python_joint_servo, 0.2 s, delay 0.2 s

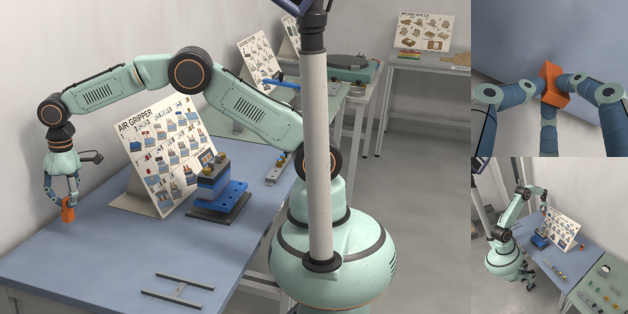R joints -20 43 64 -2 66 -71, 580 215 103, -1 1 -100, -2 100 1, 15, tips 0 -14 145, 15 7 146, -14 7 147. Torso joints 272. Base. Camera -218 1173 768, 30 -86 -41, -94 -34 3
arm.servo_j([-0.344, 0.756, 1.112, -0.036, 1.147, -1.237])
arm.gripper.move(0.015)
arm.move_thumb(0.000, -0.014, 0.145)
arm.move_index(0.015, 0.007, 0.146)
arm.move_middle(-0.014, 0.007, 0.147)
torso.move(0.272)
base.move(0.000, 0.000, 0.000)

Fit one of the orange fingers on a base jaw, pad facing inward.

arm.servo_j([-0.263, 0.481, 1.481, 0.006, 1.063, -0.965])
arm.gripper.move(0.000)
arm.move_thumb(0.000, -0.005, 0.141)
arm.move_index(-0.002, 0.000, 0.138)
arm.move_middle(0.003, 0.001, 0.138)
